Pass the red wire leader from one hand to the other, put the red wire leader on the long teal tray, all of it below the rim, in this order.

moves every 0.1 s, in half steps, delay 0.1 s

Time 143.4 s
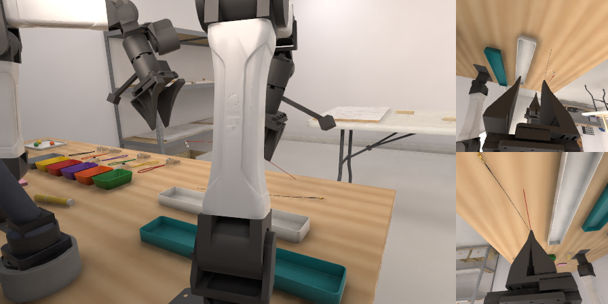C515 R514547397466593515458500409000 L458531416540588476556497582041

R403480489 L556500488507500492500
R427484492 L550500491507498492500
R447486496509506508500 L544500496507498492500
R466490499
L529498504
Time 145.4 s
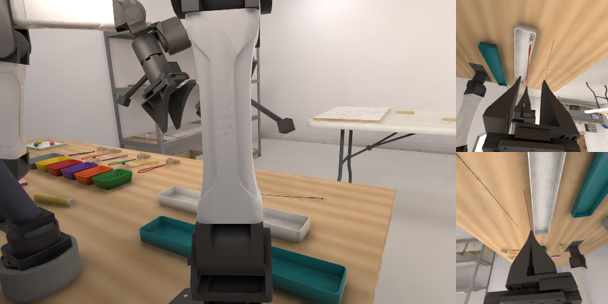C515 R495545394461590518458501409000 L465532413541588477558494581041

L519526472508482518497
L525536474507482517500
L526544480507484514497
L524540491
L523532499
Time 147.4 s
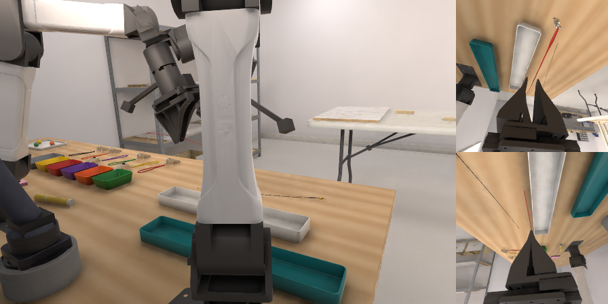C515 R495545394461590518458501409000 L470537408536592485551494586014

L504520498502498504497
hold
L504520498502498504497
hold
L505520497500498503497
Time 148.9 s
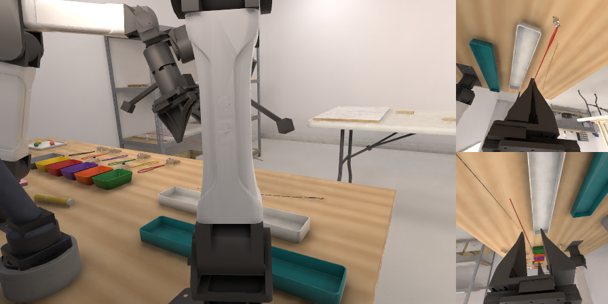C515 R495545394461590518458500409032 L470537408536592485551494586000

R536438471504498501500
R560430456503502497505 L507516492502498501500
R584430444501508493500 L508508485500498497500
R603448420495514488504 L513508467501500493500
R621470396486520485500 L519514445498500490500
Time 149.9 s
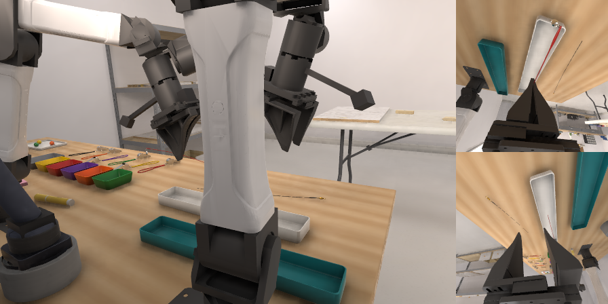C515 R528536375475594521438501421044 L472545393536591481554496584000

R587508425481512491500 L565550384493496478500
R561508449484504494500 L566556382492496479500
R536506471 L567564375492496482500
L562562381492494485500
L558552391
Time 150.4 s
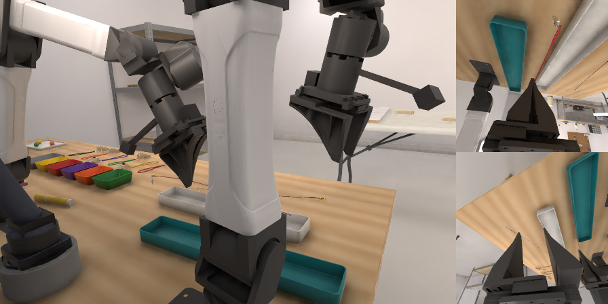C515 R543538362482597516429498429044 L480551371545586475557495582000

R508494494496498499500 L551538412495492490500
L545524436
R508496494 L544506456
hold
hold
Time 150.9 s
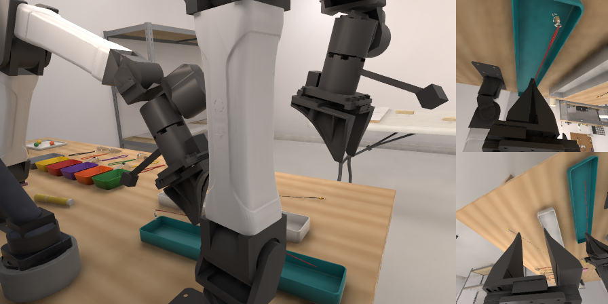C515 R544538362482597515430498428044 L484560355546585473557496582000

hold
L522500490
hold
hold
hold
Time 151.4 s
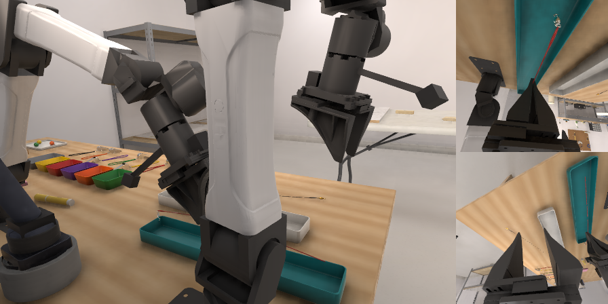C515 R544538362482597515430498428044 L486559354548584473556495583000

hold
hold
hold
hold
L515490486498496490500
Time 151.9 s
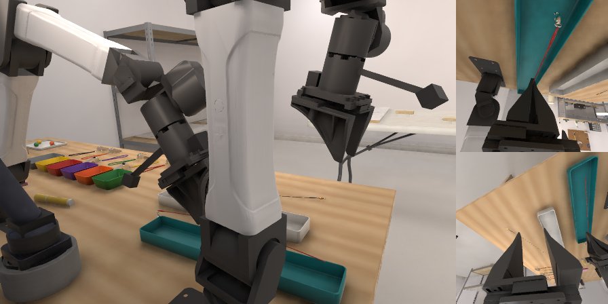C515 R544538362482597515430498428044 L486559354548584473556495583000

L507484483496496489500
L501490477496496486500
L496504475496498489500
L492528482498498493500
L495540490501498496500
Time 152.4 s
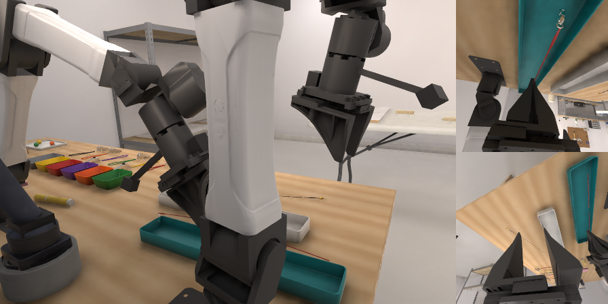C515 R544538362482597515430498428044 L486560352549583473555494583000

L507544498501498496500
L514546505501500496500
L518544510500502497500
L515546516500504500500
L510544516
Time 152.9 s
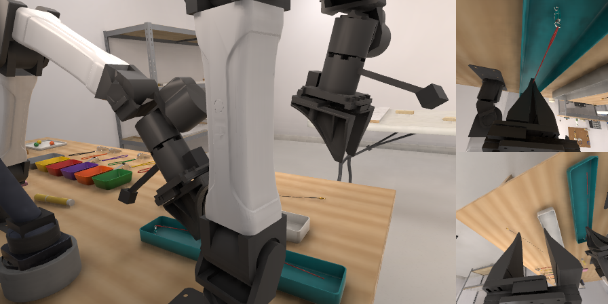C515 R544538362482597515430498428044 L486565352550582472555494583000

L507540519
hold
hold
hold
hold
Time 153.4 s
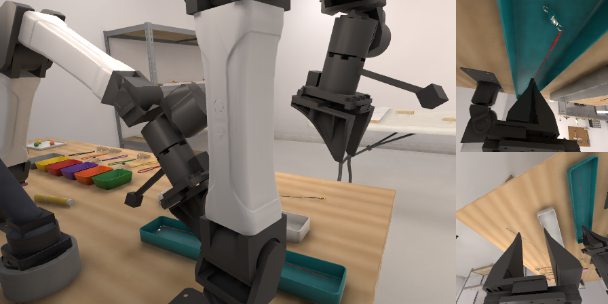C515 R544538362482597515430498428044 L487567354551582472556493583000

hold
hold
L497530503500504503514
hold
hold
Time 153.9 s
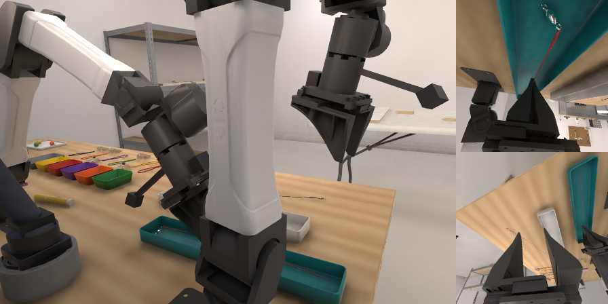C515 R544538362482597515430498428044 L487567354551582472556493583000

hold
L497522503
L499496504500504500500
L500466506497504497500
L498446506
L493426508
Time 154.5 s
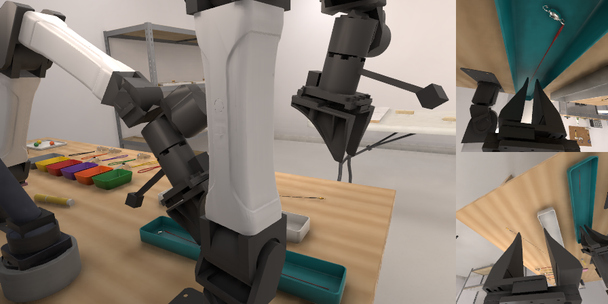C515 R544538362482597515430498428044 L487567354551582472556493582014

L484402512498502496500
L477378517498502493517
L461368527498502493500
L446372537500502497524
L432384547
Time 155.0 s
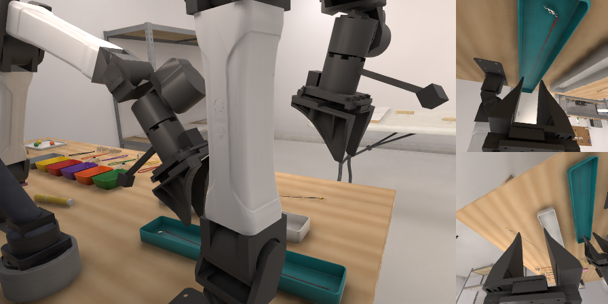C515 R544538362482597515430498428044 L483555356551581472556494582039

L425400549
L430422540
L440446529500504506500
L452472519
hold
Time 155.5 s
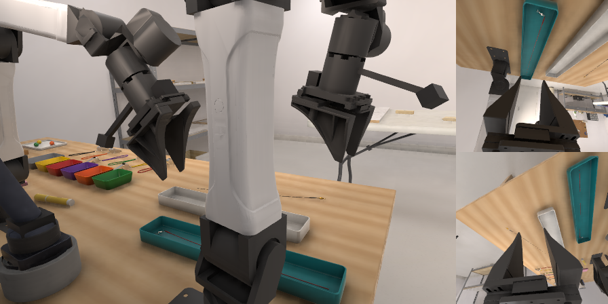C515 R544537362482597515430498428044 L474539362553580472556492583040

hold
hold
hold
hold
hold
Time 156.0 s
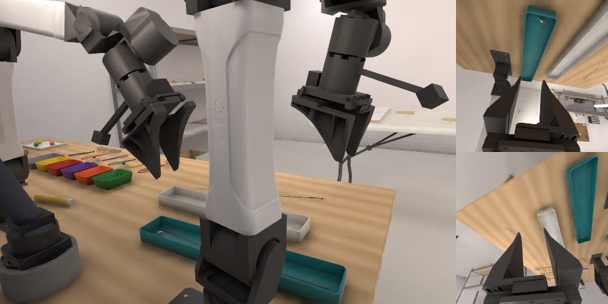C515 R544537362482597515430498428044 L473539362551582472556493582040

hold
hold
hold
hold
hold
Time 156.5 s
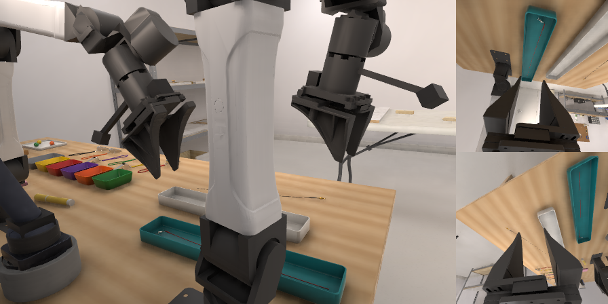C515 R544537362482597515430498428044 L472539362551582472556493582040

done
